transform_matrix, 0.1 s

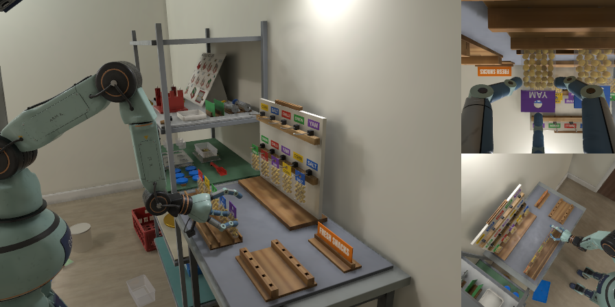R 589 -139 103, 93 -2 -38, 21 86 46, 74, tips 0 -38 146, 33 19 146, -51 30 147. Base. Camera 224 -1073 636, 35 88 -31, 93 -38 -4
matrix: -0.316 0.209 0.925 0.589 0.508 0.861 -0.021 -0.139 -0.802 0.463 -0.378 0.103; gripper: 0.074; thumb: 0.000 -0.038 0.146; index: 0.033 0.019 0.146; middle: -0.051 0.030 0.147
base: 0.000 0.000 0.000

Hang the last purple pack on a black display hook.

matrix: -0.316 0.209 0.925 0.590 0.508 0.861 -0.021 -0.139 -0.801 0.463 -0.379 0.138; gripper: 0.059; thumb: 0.000 -0.033 0.145; index: 0.028 0.013 0.145
